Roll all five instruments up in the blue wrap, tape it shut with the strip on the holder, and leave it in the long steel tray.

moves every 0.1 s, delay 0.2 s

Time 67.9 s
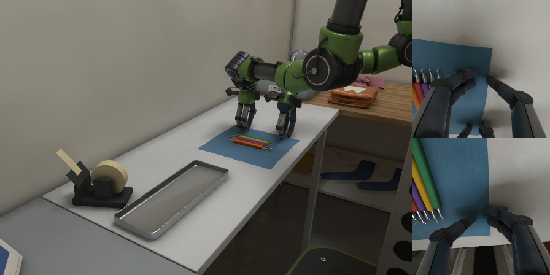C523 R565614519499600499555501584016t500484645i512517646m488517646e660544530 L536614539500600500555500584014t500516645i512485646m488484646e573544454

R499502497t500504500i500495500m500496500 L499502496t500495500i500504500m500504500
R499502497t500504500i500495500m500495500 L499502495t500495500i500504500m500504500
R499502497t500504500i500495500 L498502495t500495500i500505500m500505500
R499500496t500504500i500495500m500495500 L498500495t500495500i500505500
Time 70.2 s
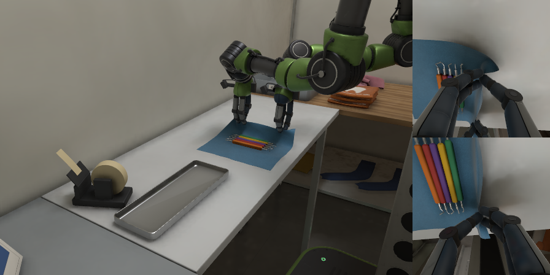C523 R560605512500600500555500584000t500495647i512505648m488505648e656545531 L531605532500600500555500584000t500505647i512495648m488494648e575545449

R482497470 L482497470
R482506471 L482506470
R484514473 L483514473
R488520479 L487520479
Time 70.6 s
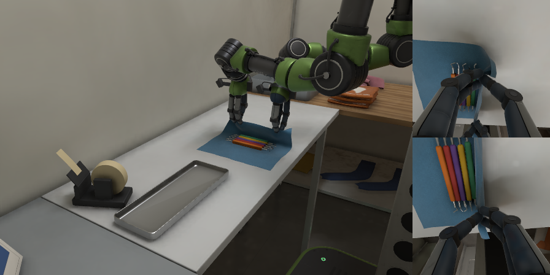C523 R555603504500600500555500584000t500495646i512505648m488505648e651545531 L526603524500600501555499584000t500505647i512495648m488494648e576545447

R492521485t500514493 L491521485t500486493m500511495
Rt500506496i500495496m500495497 L496514492t500493496i500504497m500505497
R500505497t500492498i500508498m500508498 L499505497t500508498i500492499m500492499
R502498500t500483499i500518499m500517499 L501498500t500516499i500486499m500485499
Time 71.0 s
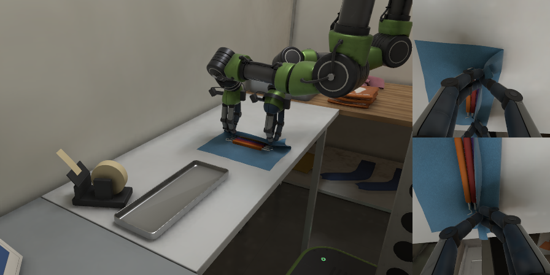C523 R550609496500600500555500584000t500495646i512505648m488505648e644545530 L521609516501600501555499584000t500505647i512495648m488494648e576545446

R502496501t500481500i500519500m500519500 L502495501t500519499i500482499m500482499
R502495501i500514500 L502495501i500486500m500487500
R501494501t500494500i500506500m500506500 L502494501t500507500i500493500
R502487502t500499500i500501500 L502487502t500502500m500498500
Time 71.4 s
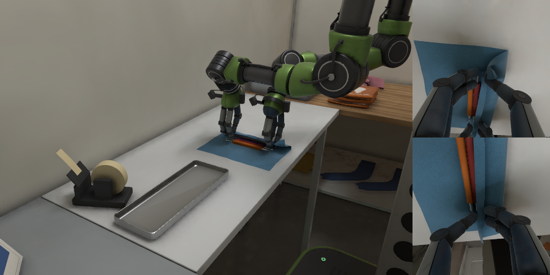C523 R550610496500600500555500584019t500481645i512518647m488517646e644545530 L520610516500600500555500584017t500518646i512484646m488483646e576545446

R503478504 L503477503
R504469505 L504469504
R503466503 L503466503
R495469490 L496470491
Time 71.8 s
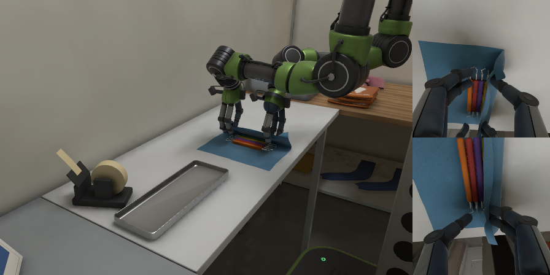C523 R550606497500600500555500584030t500476645i512523647m488523647e644545530 L520606516500600500555500584030t500524645i512477646m488477646e577545446

R486478476 L486478477
R476495463 L477495463
R472512456 L472511456
R470524454 L471525454
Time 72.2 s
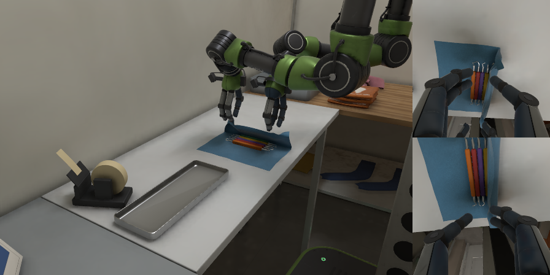C523 R549595494499600500555501584030t500476645i512523647m488523646e642545529 L519595514500600500555500584030t500524645i512477646m488477646e577545445

R472529456 L472530456
R476528462 L476529462
R482524469 L481523469499500501500
R490514481 L489514481
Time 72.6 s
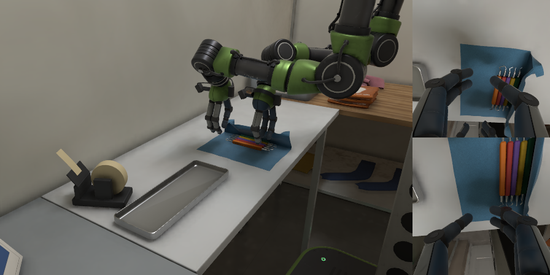C523 R538601479500600500555500584030t500476645i512523647m488523646e629543524 L509602499501600501555499584030t500524645i512477646m488477646e576545445

R496506492
hold
hold
hold
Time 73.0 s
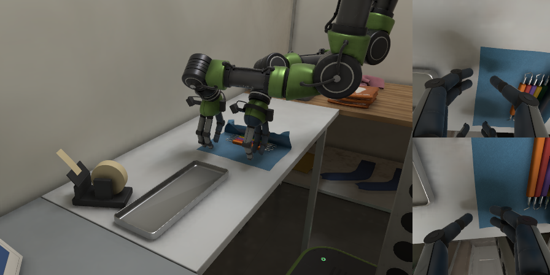C523 R533608471500600500555500584030t500476645i512523647m488523646e622541519 L503608490500600500555500584030t500524645i512477646m488477646e574545445

hold
hold
hold
L501498501
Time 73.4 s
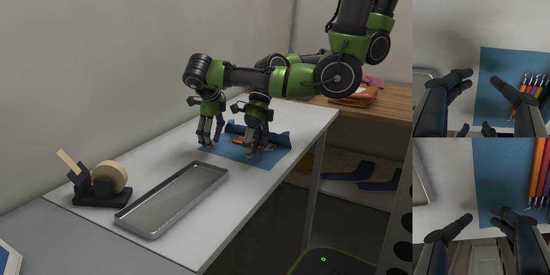C523 R533608471500600500555500584030t500476645i512523647m488523646e622541519 L504608490500600500555500584030t500524645i512477646m488477646e574545445

hold
hold
hold
R501505500500501500500 L501504500500501500500
